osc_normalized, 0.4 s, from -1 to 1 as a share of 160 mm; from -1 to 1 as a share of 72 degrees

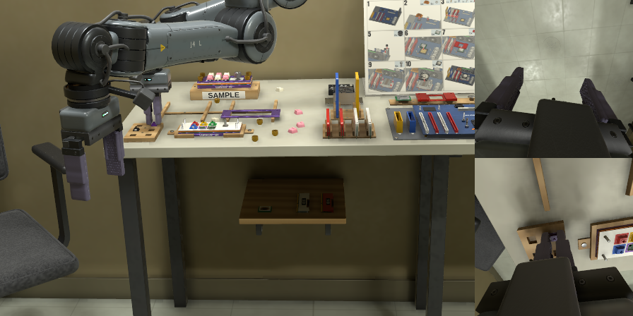R 443 -72 29, 0 0 -100, -96 -28 0, 12. L 166 627 169, 0 0 -100, 0 -100 0, 94. Base. Camera -470 1595 616, 36 -87 -35, -93 -37 -5

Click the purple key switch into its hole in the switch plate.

[0.000, 0.000, 0.000, 0.000, 0.000, 0.000, 1.00, 0.000, 0.000, 0.000, 0.000, 0.000, 0.000, -1.00, 0.000, 0.000, 0.000]
